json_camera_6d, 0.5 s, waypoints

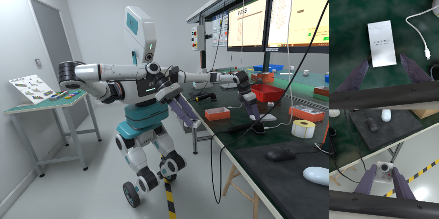R 110 43 663, 63 78 -7, -53 35 -78, 44. L 532 41 976, 46 84 31, -3 36 -93, 88. Base. Camera 1207, -10 -93 -35
{"right": {"position": [0.110, 0.043, 0.663], "rotation": [0.576, -0.524, -0.627, -0.525, 0.350, -0.776], "gripper": 0.044}, "left": {"position": [0.532, 0.041, 0.976], "rotation": [0.890, -0.417, -0.187, -0.028, 0.358, -0.933], "gripper": 0.088}, "base": [0.000, 0.000, 0.000]}

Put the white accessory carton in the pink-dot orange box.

{"right": {"position": [0.110, 0.042, 0.663], "rotation": [0.576, -0.525, -0.627, -0.525, 0.350, -0.776], "gripper": 0.034}, "left": {"position": [0.533, 0.043, 0.977], "rotation": [0.889, -0.418, -0.189, -0.031, 0.356, -0.934], "gripper": 0.088}, "base": [0.001, 0.000, 0.000]}
